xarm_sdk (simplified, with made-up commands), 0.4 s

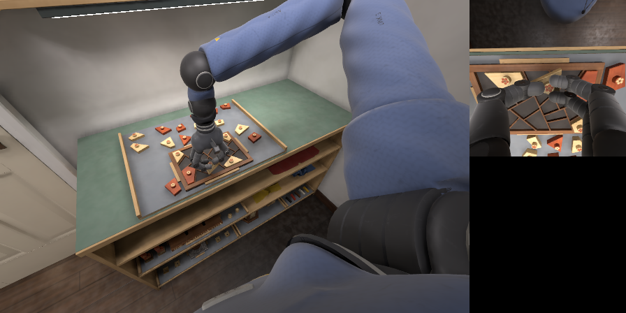R 574 -205 897, 0 0 -100, 9 100 0, 6, tips 0 -17 159, 15 12 160, -15 13 160. Base. Camera 125 -47 1434, 59 -35 -73, -51 -86 0
arm.set_servo_cartesian([573.6, -204.7, 897.5, 179.9, 0.0, 175.1])
arm.set_gripper_position(35)
arm.move_thumb(0.0, -16.6, 158.6)
arm.move_index(15.2, 11.6, 159.6)
arm.move_middle(-15.2, 12.8, 160.0)
base.move(0.0, 0.0, 0.0)

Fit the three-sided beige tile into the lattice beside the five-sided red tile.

arm.set_servo_cartesian([573.8, -163.4, 888.4, 179.3, -0.2, 151.1])
arm.set_gripper_position(13)
arm.move_thumb(0.0, -14.6, 157.7)
arm.move_index(15.2, 10.0, 158.5)
arm.move_middle(-15.2, 11.0, 159.0)
base.move(0.0, -0.1, 0.0)
